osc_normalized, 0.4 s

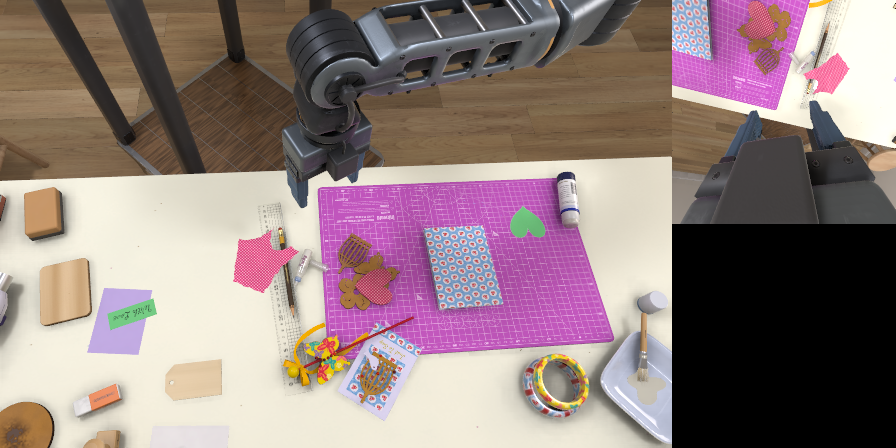R 579 -301 169, 0 0 -100, -31 -95 0, 70. Camera 792 -563 726, -26 36 -90, 76 65 4

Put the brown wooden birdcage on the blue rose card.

[0.264, 0.069, -0.407, 0.008, 0.003, -0.224, -0.49]
